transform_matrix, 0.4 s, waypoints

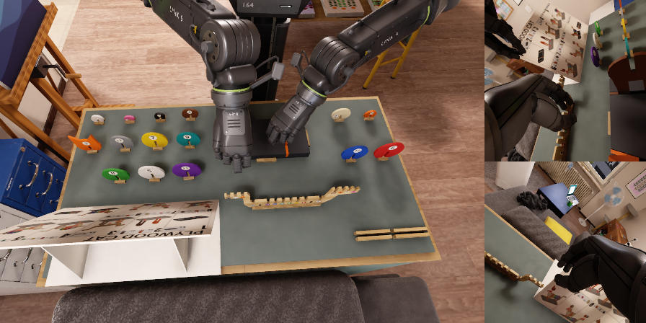R 694 -69 270, -4 -1 -100, 100 9 -4, 10, tips 13 28 104, 20 51 105, 5 51 105, -8 34 55, -18 33 50. L 584 21 185, -1 -2 -100, -69 72 0, 15, tips 13 -26 104, 20 -53 105, 5 -53 105, -8 -34 55, -18 -33 50. Base. Camera 931 -64 710, -46 0 -89, -3 100 1
right matrix: -0.088 0.995 -0.041 0.694 0.996 0.088 -0.008 -0.069 -0.005 -0.041 -0.999 0.270; gripper: 0.010; thumb: 0.013 0.028 0.104; index: 0.020 0.051 0.105; middle: 0.005 0.051 0.105; ring: -0.008 0.034 0.055; little: -0.018 0.033 0.050
left matrix: -0.722 -0.691 -0.014 0.584 -0.691 0.722 -0.017 0.021 0.022 -0.003 -1.000 0.185; gripper: 0.015; thumb: 0.013 -0.026 0.104; index: 0.020 -0.053 0.105; middle: 0.005 -0.053 0.105; ring: -0.008 -0.034 0.055; little: -0.018 -0.033 0.050
base: 0.000 0.000 0.000

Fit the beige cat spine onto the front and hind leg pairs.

right matrix: -0.089 0.995 -0.047 0.709 0.996 0.089 -0.003 -0.054 0.002 -0.047 -0.999 0.150; gripper: 0.015; thumb: 0.013 0.026 0.105; index: 0.020 0.053 0.106; middle: 0.005 0.053 0.106; ring: -0.008 0.034 0.056
left matrix: -0.310 -0.950 -0.036 0.642 -0.950 0.311 -0.006 0.106 0.017 0.032 -0.999 0.160; thumb: 0.013 -0.025 0.104; index: 0.020 -0.054 0.106; middle: 0.005 -0.052 0.105
